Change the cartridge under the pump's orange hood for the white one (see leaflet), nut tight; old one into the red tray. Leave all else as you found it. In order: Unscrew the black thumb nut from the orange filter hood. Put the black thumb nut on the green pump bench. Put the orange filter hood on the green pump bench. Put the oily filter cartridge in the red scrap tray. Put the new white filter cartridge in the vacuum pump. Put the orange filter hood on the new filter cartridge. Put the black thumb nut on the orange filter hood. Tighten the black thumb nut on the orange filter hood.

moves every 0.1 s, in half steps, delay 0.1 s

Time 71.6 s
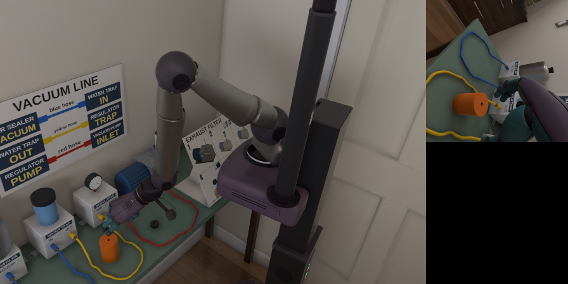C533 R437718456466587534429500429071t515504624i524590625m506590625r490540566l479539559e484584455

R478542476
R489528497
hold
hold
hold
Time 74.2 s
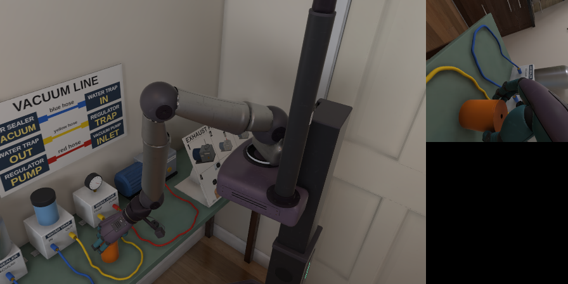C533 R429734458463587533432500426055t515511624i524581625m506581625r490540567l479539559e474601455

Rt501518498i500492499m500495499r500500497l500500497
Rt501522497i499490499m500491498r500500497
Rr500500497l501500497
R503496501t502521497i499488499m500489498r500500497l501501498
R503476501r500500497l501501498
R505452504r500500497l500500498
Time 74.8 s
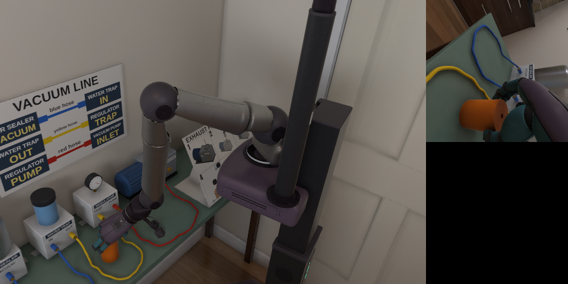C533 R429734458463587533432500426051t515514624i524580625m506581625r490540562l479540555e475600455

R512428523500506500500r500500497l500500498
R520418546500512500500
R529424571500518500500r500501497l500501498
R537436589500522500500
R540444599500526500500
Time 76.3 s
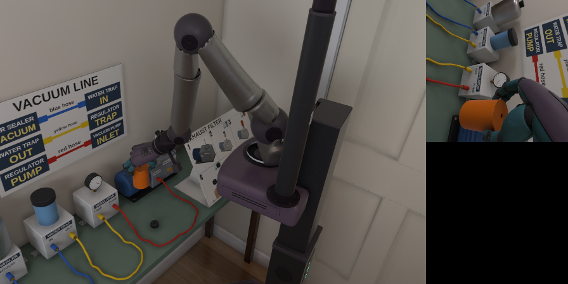C533 R449695515483587546405499467051t515514624i524579625m506580625r490542556l478542551e496563485

R521450609500526500500
R519450610500528500500
R517450609502526499500
R515452610503526501500
R514452613501526502500
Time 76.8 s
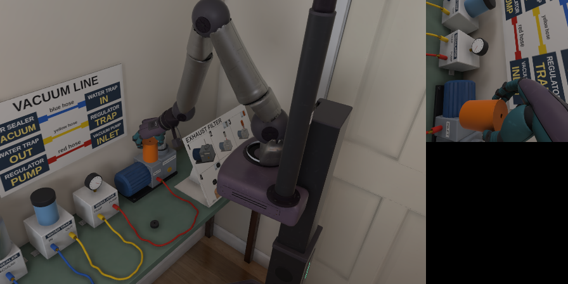C533 R454684540494587549401500488051t515514624i524579625m506580625r490542556l478542551e506557494

R514452613500526500500
R513452611500526500500
R513452607500526500500
R513460598500524500500
R511482574501518502500
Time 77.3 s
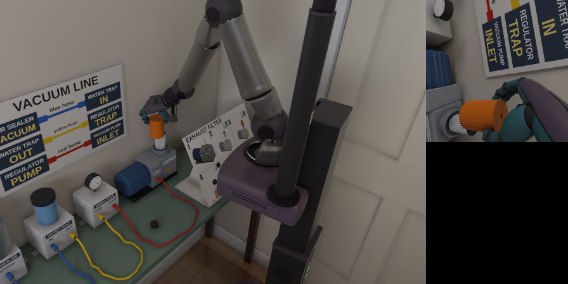C533 R457674565504587549400500508051t515514624i524579625m506580625r490542556l478542551e513554503

R509506545501510502500
R504514520
R501508506502502499500
hold
hold
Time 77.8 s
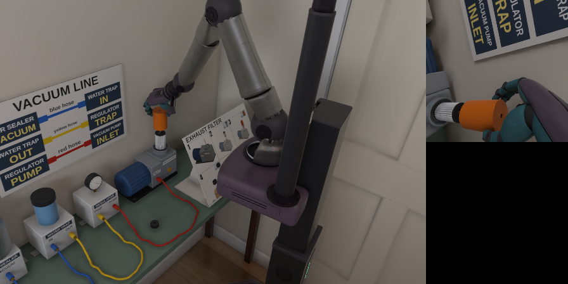C533 R458674573507587549401500515051t515514624i524579625m506580625r490542556l478542551e511556505

hold
hold
hold
R504514500494500501500
R504532500490500503500
R504556503492500502500
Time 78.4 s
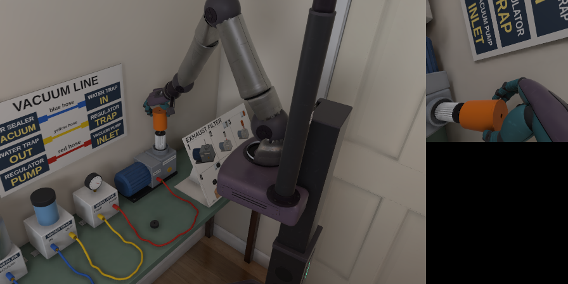C533 R458676573507588548401500515051t515514624i524579625m506580625r490542556l478542551e511557508

R503570501e442542523
R502576499e431550515
R501572497e436552512
R504556498e451544511
R504540500
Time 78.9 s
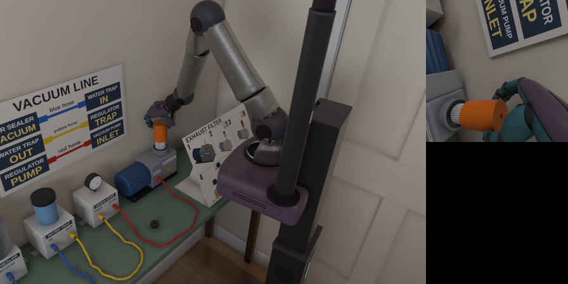C533 R458692573507589545401500515051t515514624i524579625m506580625r490542556l478542551e498567512

R504528500
R502524499
R502522499
R502520499
R503512501
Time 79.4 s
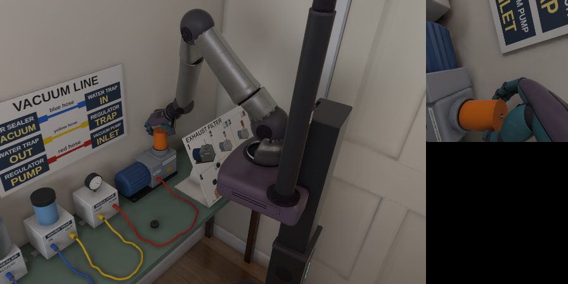C533 R458699573507589545401500515051t515514624i524579625m506580625r490542556l478542551e493572514

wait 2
Rt502516498i499492499m500493499r500501500
Rt501506500i500497500m500498500
Rt500499500i500501500m500501500r500499500
Rt500497500i500503500m500503500r500499500
Rt500495500i500505500m500505500
Rt500493500i500508500m500508500r500500503l501498502
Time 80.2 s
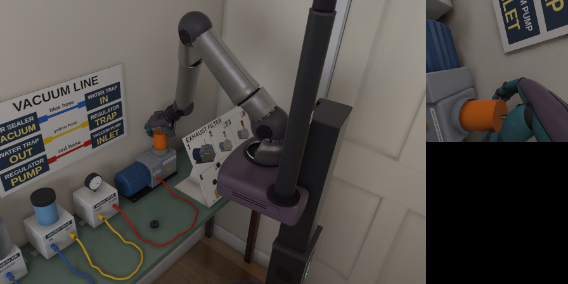C533 R458700573507589545401500515056t515511625i524582625m506582625r490542556l478542551e493572514

Rt500495500i500506500m500505500r500499504l500499503
Ri499503500m500502500r500499507l501498506
R503496496t500499500m500501500
R500480488r500500504l500500503
R499458478t500498500i500502500m500502500r500500502l500500502
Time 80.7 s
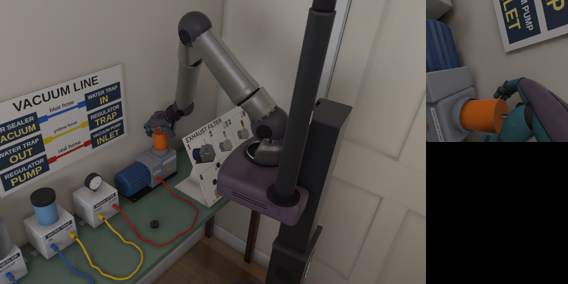C533 R458700573507589545401500515068t515505625i523588626m506588625r490540563l479539557e493572513

R496436459500498500500r500500502l500500502
R498432442497496499500t500501500i501500500m500499500r500500502
R501468422495490498500t500506500i500497500m500496500r500500501
R506514408490484499500t500503500m500497500r500500501
R510548401488480500500t500505500m500497500r500499500
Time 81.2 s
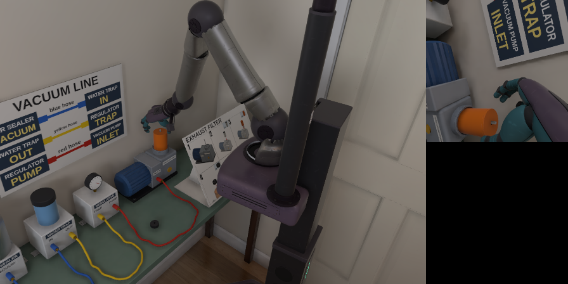C533 R457689561505590544401500511065t515507625i524588626m506587625r490541566l478539559e500562504

R512560400487478498500t500501500i500498500m500498500
R512564400488478500500t500505500i500498500m500497500r500500499
R511564398488476500500t500501500i500497500r500501500
R512564400488478500500t500505500m500497500
R512564400487478498500t500501500i500496500m500497500r500500501
